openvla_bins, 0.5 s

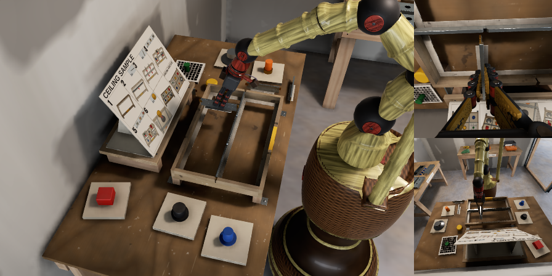R 50 -140 1484, -30 55 78, -27 73 -63, 4. Base. Camera 1978, -2 -66 -75

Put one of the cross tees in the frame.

127 133 127 128 129 129 0 128 128 128
